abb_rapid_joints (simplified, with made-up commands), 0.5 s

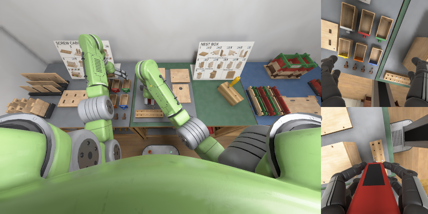R joints -38 -17 86 46 115 153 -16, 411 53 210, 0 -1 -100, -98 19 -1, 34, tips 19 -24 146, 18 26 145, -18 27 146, -18 -24 145. L joints 14 4 85 19 129 136 -140, 552 312 223, 0 0 -100, 26 -96 0, 126, tips 19 89 137, 18 -89 137, -18 -89 137, -18 89 137. Torso joints 810. Base. Head 0 65. Camera 94 1 794, 42 0 -91, 0 -100 0
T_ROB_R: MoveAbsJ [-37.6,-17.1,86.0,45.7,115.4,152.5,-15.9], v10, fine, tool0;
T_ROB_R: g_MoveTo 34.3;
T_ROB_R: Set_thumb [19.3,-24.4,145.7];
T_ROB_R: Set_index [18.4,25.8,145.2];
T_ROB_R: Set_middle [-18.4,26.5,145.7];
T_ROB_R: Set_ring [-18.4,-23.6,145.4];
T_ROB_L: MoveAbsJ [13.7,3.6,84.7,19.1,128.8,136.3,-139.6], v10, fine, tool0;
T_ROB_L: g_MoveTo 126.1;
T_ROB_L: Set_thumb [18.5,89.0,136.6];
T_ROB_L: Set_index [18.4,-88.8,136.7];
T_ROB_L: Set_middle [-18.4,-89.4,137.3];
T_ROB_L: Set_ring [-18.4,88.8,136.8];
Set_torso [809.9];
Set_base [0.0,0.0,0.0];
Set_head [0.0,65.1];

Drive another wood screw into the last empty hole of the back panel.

T_ROB_R: MoveAbsJ [-38.1,-17.2,82.8,48.3,117.2,150.8,-13.9], v30, fine, tool0;
T_ROB_R: g_MoveTo 19.3;
T_ROB_R: Set_thumb [18.8,15.7,122.9];
T_ROB_R: Set_index [18.4,-26.8,111.4];
T_ROB_R: Set_middle [-18.4,-27.3,110.9];
T_ROB_R: Set_ring [-18.4,26.6,112.2];
T_ROB_L: MoveAbsJ [13.7,3.4,84.8,19.2,128.8,136.3,-139.6], v10, fine, tool0;
T_ROB_L: Set_thumb [18.5,88.9,136.7];
T_ROB_L: Set_index [18.4,-88.8,136.6];
T_ROB_L: Set_middle [-18.4,-89.3,137.4];
T_ROB_L: Set_ring [-18.4,89.2,136.1];
Set_base [-0.2,-0.2,0.0];
